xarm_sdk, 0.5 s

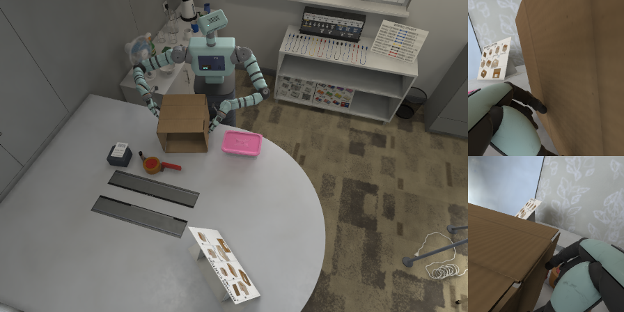R 489 -324 1244, 25 57 -78, 95 0 30, 45, tips 13 0 104, 12 79 106, 5 37 63. L 508 -2 1110, 25 -61 -75, -95 -2 -31, 44, tips 13 -1 104, 13 -78 105, 5 -36 62. Base. Camera 1872 239 2758, -57 -3 -82, -3 100 -2
right.set_servo_cartesian([489.2, -323.9, 1244.0, 159.1, -33.1, 101.8])
right.set_gripper_position(473)
right.move_thumb(13.3, 0.4, 104.4)
right.move_index(12.3, 79.0, 105.7)
right.move_middle(4.9, 36.7, 62.6)
left.set_servo_cartesian([507.7, -2.2, 1110.5, -157.9, -35.7, -102.3])
left.set_gripper_position(462)
left.move_thumb(12.7, -1.0, 104.2)
left.move_index(13.0, -78.3, 105.2)
left.move_middle(5.2, -36.5, 62.1)
base.move(0.0, 0.0, 0.0)

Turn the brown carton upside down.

right.set_servo_cartesian([487.6, -320.0, 1235.0, 138.5, -30.8, 116.6])
right.set_gripper_position(464)
right.move_thumb(15.1, 1.1, 104.5)
right.move_index(12.3, 78.9, 105.8)
right.move_middle(4.9, 36.7, 62.8)
left.set_servo_cartesian([485.0, 14.7, 1148.7, -142.5, -27.5, -106.7])
left.set_gripper_position(468)
left.move_thumb(12.3, -0.8, 104.2)
left.move_index(13.4, -78.4, 104.6)
left.move_middle(5.2, -36.5, 62.2)
base.move(0.1, 0.0, 0.0)
